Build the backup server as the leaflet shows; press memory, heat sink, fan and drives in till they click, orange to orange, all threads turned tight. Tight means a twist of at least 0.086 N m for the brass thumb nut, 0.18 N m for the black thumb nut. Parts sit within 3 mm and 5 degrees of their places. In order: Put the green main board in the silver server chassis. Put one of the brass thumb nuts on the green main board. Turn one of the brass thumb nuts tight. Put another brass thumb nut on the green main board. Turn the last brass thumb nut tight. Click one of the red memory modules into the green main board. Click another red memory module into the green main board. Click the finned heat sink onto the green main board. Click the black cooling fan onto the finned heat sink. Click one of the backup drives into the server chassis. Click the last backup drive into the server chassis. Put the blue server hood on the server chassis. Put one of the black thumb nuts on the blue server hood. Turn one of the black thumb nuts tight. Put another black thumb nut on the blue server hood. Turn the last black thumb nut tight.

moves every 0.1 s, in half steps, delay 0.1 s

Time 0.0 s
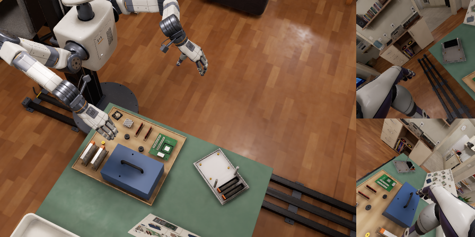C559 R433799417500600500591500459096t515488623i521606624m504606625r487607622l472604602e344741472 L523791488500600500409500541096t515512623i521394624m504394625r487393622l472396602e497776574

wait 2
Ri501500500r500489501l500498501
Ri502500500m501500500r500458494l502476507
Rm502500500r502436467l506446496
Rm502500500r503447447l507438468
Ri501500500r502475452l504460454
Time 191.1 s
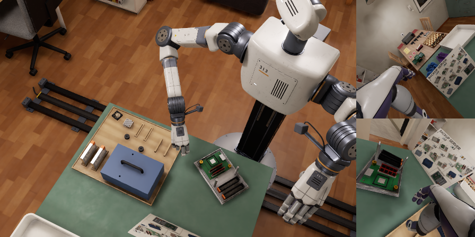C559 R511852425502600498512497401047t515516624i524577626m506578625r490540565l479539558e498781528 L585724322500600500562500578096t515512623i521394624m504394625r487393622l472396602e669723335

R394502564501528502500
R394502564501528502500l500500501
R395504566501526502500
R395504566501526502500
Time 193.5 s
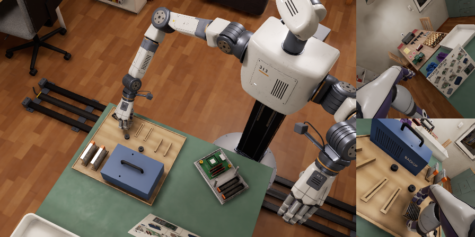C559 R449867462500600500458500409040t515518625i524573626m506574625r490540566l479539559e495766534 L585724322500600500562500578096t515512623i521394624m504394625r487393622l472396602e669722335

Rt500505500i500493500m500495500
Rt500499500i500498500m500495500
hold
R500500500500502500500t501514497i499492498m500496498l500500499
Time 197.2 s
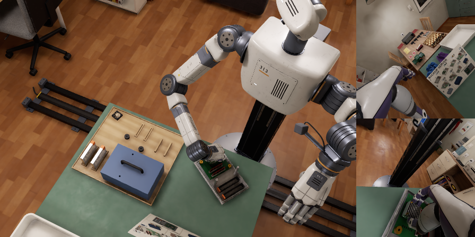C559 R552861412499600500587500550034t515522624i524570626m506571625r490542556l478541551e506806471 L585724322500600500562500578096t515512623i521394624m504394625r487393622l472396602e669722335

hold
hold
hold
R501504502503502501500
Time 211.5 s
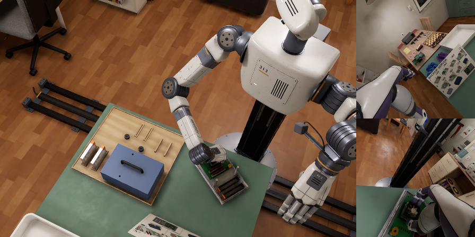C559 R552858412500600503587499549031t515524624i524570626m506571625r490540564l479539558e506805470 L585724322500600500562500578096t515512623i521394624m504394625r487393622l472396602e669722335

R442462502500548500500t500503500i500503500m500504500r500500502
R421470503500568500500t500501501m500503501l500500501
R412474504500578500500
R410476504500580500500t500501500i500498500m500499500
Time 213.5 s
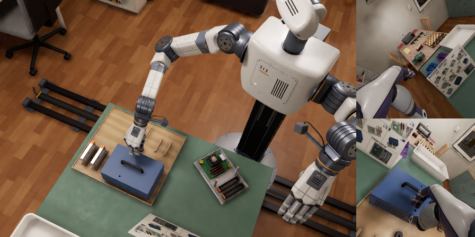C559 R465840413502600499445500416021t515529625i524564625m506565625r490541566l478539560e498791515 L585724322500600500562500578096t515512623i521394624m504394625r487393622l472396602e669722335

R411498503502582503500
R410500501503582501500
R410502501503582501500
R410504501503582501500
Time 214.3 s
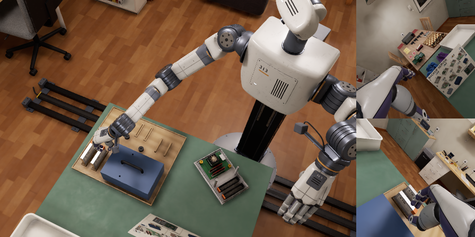C559 R425842414501600499403501523021t515529625i524564625m506565625r490541566l478539560e499799476 L585724322500600500562500578096t515512623i521394624m504394625r487393622l472396602e669722335

R458538498503544501500
R480532499503524501500
R494516499
hold
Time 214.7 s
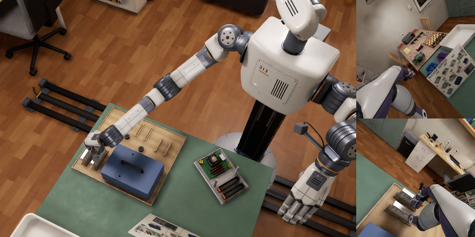C559 R419848414501600500410501543021t515529625i524564625m506565625r490541566l478539560e498795465 L585724322500600500562500578096t515512623i521394624m504394625r487393622l472396602e669722335

hold
hold
R497514499
R494524499
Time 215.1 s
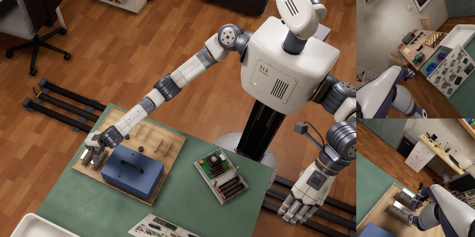C559 R419849414501600500409501542021t515529625i524564625m506565625r490541566l478539560e498795464 L585724322500600500562500578096t515512623i521394624m504394625r487393622l472396602e669722335

R496528498
R499526498499498503500
R500524500
R500520500t500506500i500495500m500496500
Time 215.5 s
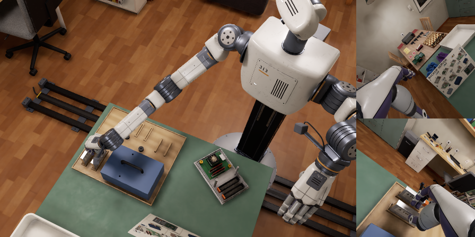C559 R418854413500600500409500542021t515529625i524564625m506565625r490541566l478539560e499796463 L585724322500600500562500578096t515512623i521394624m504394625r487393622l472396602e669722335

R500510500
R500504500t500506500i500495500m500495500
Ri500495500m500495500
Rt500500499i500500499m500495500
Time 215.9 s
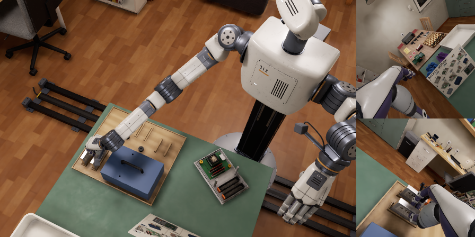C559 R418856413500600500409500542013t515533625i524560626m506560625r490541566l478539560e499796462 L585724322500600500562500578096t515512623i521394624m504394625r487393622l472396602e669722335

Rt500508498i499496499m500498499
Rt502522492i498492496m499494496r500500498l501500498
R500496500t503533486i497486495m499489494r500500497
R500488500t504535484i497483493m499485492l501500497
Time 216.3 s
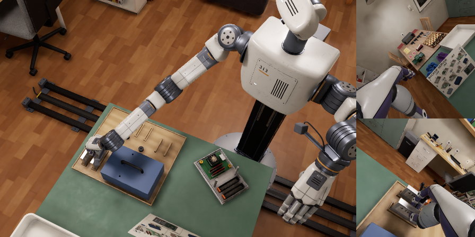C559 R418856413500600500409500542010t515534624i524559625m506560625r490541565l479539559e499796462 L585724322500600500562500578096t515512623i521394624m504394625r487393622l472396602e669722335

R500476500t504533484r500500497
R500468500t504532485r500500497l501500497
R500464500
R500468500r500500497l500500498
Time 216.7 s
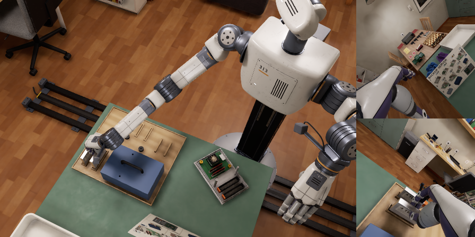C559 R418850413500600500409500542009t515535624i524559625m507560625r490540561l479539555e498796464 L585724322500600500562500578096t515512623i521394624m504394625r487393622l472396602e669722335

R500480500l500500498
hold
Rr500501497l500501498
hold
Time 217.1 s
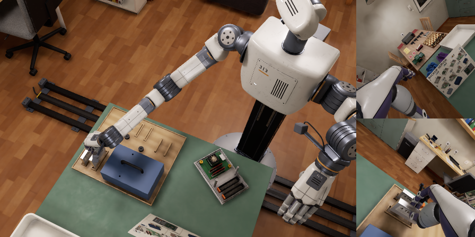C559 R418848413500600500409500542009t515535624i524559625m507560625r490540559l479540553e498796464 L585724322500600500562500578096t515512623i521394624m504394625r487393622l472396602e669722335

hold
R506474498500498500500
R512448497500494500500r499501499l500501499
R532422494500486500500e493504538
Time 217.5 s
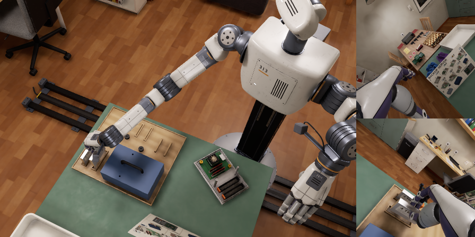C559 R419843413499600500408500540009t515535624i524559625m507560625r490541557l479540552e498796466 L585724322500600500562500578096t515512623i521394624m504394625r487393622l472396602e669722335

R553412490500476500500
R571408485502464499500t505532485r500502499l500501499
R586414482501458497500
R597424480501454497500
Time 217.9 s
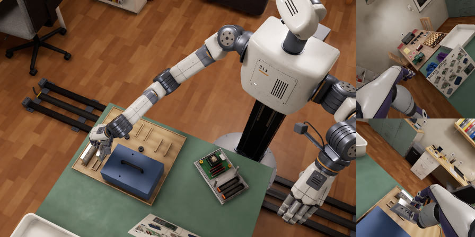C559 R432825410499600500402499519009t515535624i524559625m507560625r490543556l478542551e497798476 L585724322500600500562500578096t515512623i521394624m504394625r487393622l472396602e669722335

R603432479499450498500
R606440477500448500500e499504536
R609442477502446499500e498500530
R612448475501446497500e500500519
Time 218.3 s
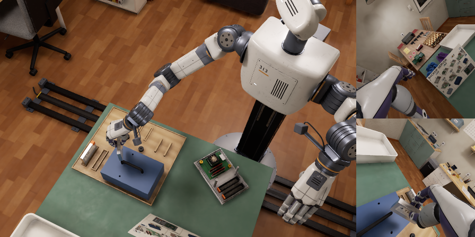C559 R454812406499600500401499483009t515535624i524559625m507559625r490543556l478542551e498799484 L585724322500600500562500578096t515512623i521394624m504394625r487393622l472396602e669722335

R614454474501444497500e502500511
R614462474501444497500e502502506
R617464474499442498500
R619468473499442498500
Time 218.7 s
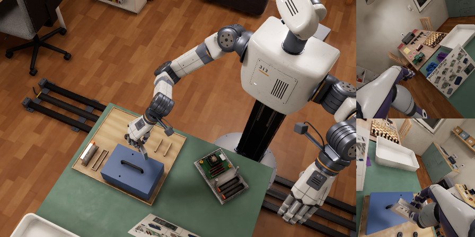C559 R478804402499600500416499446009t515535624i524559625m507559625r490543556l478542551e498800485 L585724322500600500562500578096t515512623i521394624m504394625r487393622l472396602e669722335

R619474473501442497500
R620480472501442497500
R623484473499440498500
R623490473499440498500
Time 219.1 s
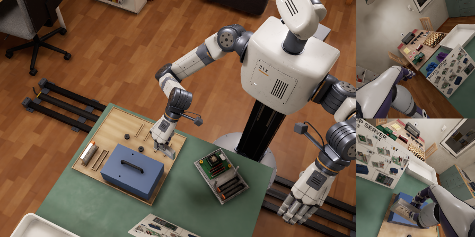C559 R502800397499600500444500417009t515535624i524559625m507559625r490543556l478542551e500801481 L585724322500600500562500578096t515512623i521394624m504394625r487393622l472396602e669722335

R622496471499440498500
R620504472499440498500
R622512471500440500500
R620522472502442499500
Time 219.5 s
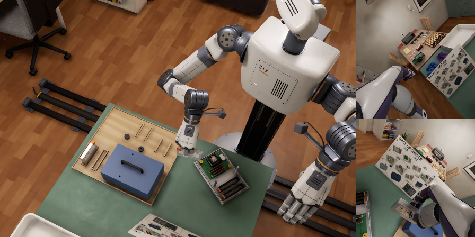C559 R527800392499600500483500401009t515535624i524559625m507559625r490543556l478542551e503803474 L585724322500600500562500578096t515512623i521394624m504394625r487393622l472396602e669722335

R619532473501442497500
R612546475499444498500
R606558477499448498500
R597572480499454498500
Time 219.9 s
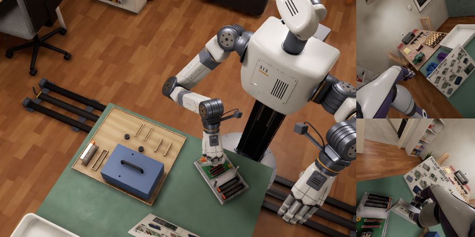C559 R550809387499600500523500403009t515535624i524559625m507559625r490543556l478542551e509807468 L585724322500600500562500578096t515512623i521394624m504394625r487393622l472396602e669722335

R586586482501460497500
R570600483499466498500
R556608487499472498500
R538612492499482498500
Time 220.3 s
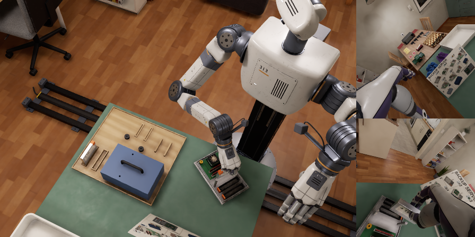C559 R565829384500600500546501411009t515535624i524559625m507559625r490543556l478542551e515812470 L585724322500600500562500578096t515512623i521394624m504394625r487393622l472396602e669722335

R523608495499488498500
R512588497
R506564498500498500500t505532485m498484491
R502534499
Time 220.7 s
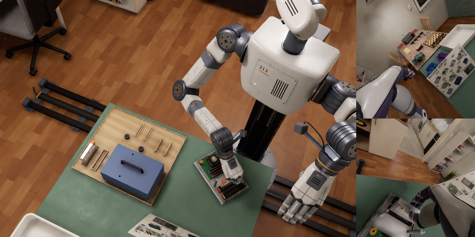C559 R569847383500600501551500414009t515535624i524559625m506559625r490543556l478542551e519815475 L585724322500600500562500578096t515512623i521394624m504394625r487393622l472396602e669722335

hold
hold
hold
R498502501500496496500m501485493
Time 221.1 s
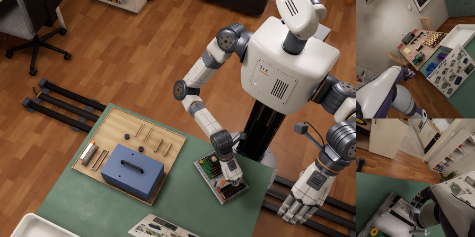C559 R569849383500600501551500414009t515535624i524559625m504559624r490543556l478542551e519815475 L585724322500600500562500578096t515512623i521394624m504394625r487393622l472396602e669722335

R496506500499494491500
R496510500
R497512499
R503516501
